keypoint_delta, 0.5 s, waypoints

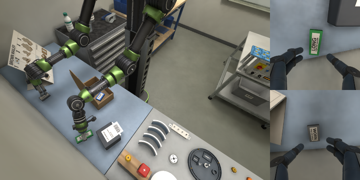R -635 781 497, -14 97 -19, 81 0 -59, 58, tips 0 -38 146, 12 37 147, -12 37 147. L -270 782 208, -20 97 -12, 52 0 -86, 61, tips 0 39 145, 12 -39 147, -12 -39 147. Base. Camera 1711, 5 82 57, 100 -7 0

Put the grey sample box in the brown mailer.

R500530505497500502504500497t500501500i500500500m500500500 L496530503498500503503501496t500499501i500502500m500503501 B500500500
